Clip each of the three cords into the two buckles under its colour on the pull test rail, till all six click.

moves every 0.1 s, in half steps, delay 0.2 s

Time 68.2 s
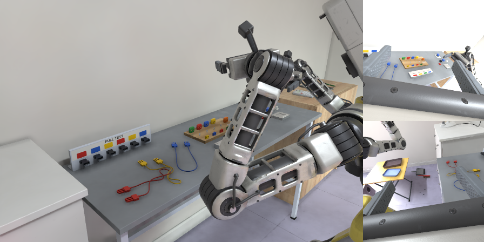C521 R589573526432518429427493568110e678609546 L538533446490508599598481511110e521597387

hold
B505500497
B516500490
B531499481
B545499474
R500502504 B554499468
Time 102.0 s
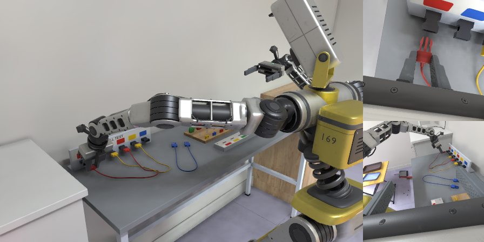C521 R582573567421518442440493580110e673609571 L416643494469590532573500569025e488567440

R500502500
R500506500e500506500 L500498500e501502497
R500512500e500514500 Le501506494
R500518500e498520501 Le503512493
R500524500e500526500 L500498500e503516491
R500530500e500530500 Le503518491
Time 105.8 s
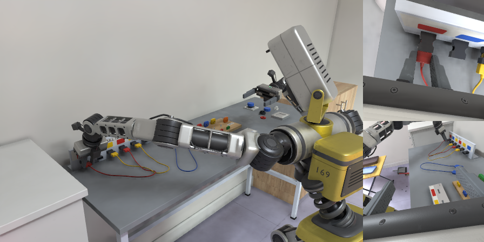C521 R583600567421518442440493580110e673637571 L409643501470590533573500568025e489588450

L505500497
hold
hold
R500500500 L502500499499500498521
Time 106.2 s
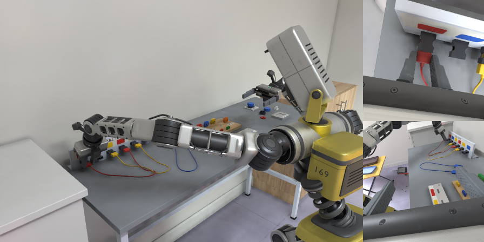C521 R582600567421518442440494580110e673637571 L409643501469589533573500568025e489587448

L502498499
L500496500500500500500
L500490500
L503474501500502500500
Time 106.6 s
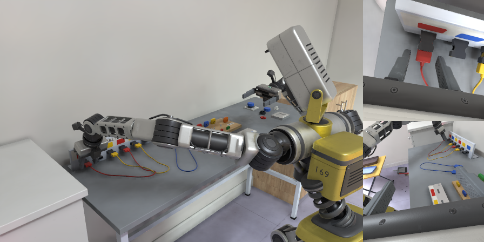C521 R582600567421518442440493580110e673637571 L410643501469589533573500568046e489587448

L513460501500504500500
L539456515500508500500
L565460531500514500500
L585474543500518500500
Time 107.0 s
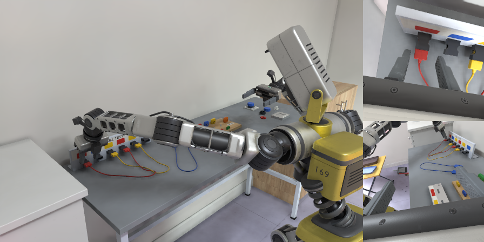C521 R582600567421518442440493580110e673637571 L413636502470589534575500566046e490583445

L595490551500518500500
L600500555500518500500e507492471
L600502555500520500500e506492481
L600502555501520497500e507486493
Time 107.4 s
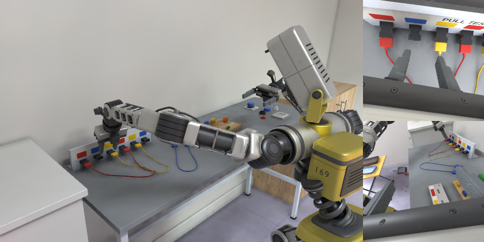C521 R582600567421518442440493580110e673637571 L433632513474589538583500555046e493578436

L602502557501520497500e507484503
L602502557500520500500
L602502554500520500500
L600500555502520499500
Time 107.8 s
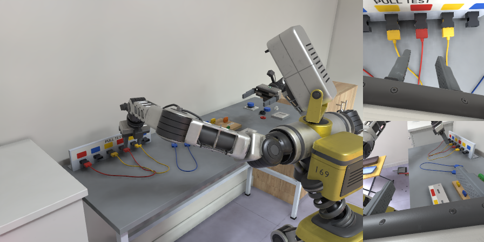C521 R582600567421518442440493580110e673637571 L456633525481589541591500542046e495575437

L600502555502520499500
L600504555500520500500
L599506556500520500500
L589516556499520498500e506484552
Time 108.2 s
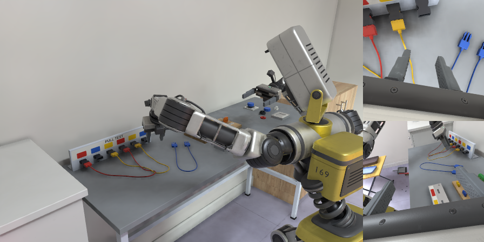C521 R582600567421518442440493580110e673637571 L478633537487589544596500528046e497568443

L573526554501518497500e503494554
L544534543502512499500e500504546
L519534528502510499500e496510534
L503522512e497508517
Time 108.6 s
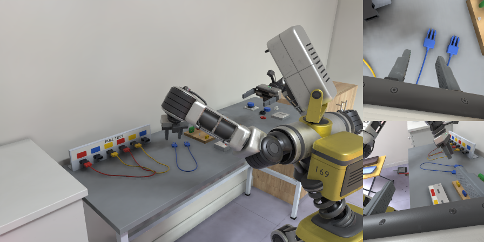C521 R582600567421518442440493580110e673637571 L494639549493589545599500515046e498566455

Le498504504
L500500500
hold
L498504501
L498514508
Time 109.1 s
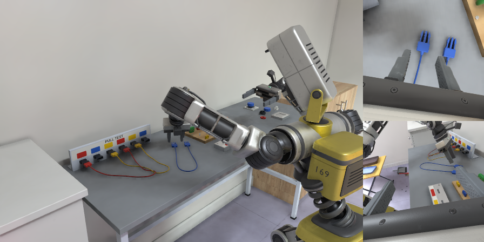C521 R582600567421518442440493580110e673637571 L494641550494589546599499514046e497567457

L496526515499500503500
L496532519
L495532518
L497526514
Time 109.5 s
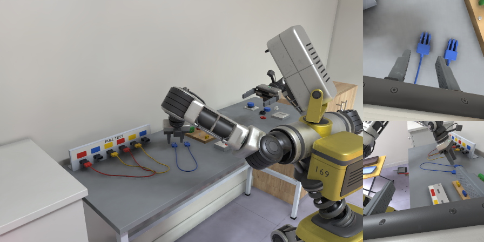C521 R582600567421518442440493580110e673637571 L493645552493589545599500514046e497568462

L500518510
L499510506
hold
hold
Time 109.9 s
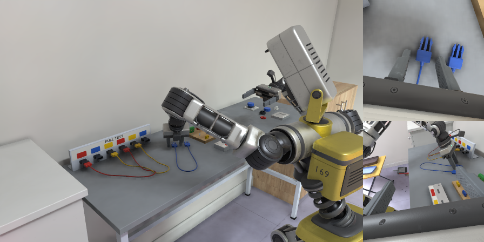C521 R582600567421518442440493580110e673637571 L493650555493589545599500514046e497570465

L500500500500502500500
hold
hold
L502500499500500500466
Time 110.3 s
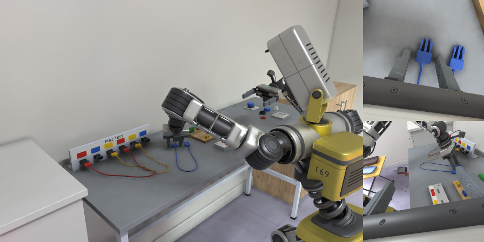C521 R582600567421518442440493580110e673637571 L493650555494589545599501513046e497570465

hold
L500500500
hold
L500494500500498500500
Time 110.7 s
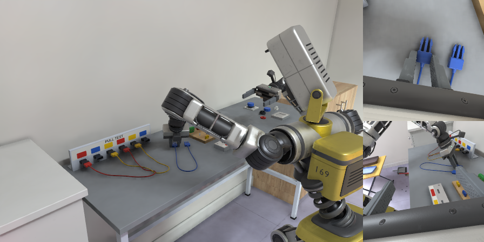C521 R582600567421518442440493580110e673637571 L493650555494589545599501513025e497570465

L498470497500496500500
L489444488500492500500
L468442464500486500500
L447456437500480500500e493496425
L433476420502478499500
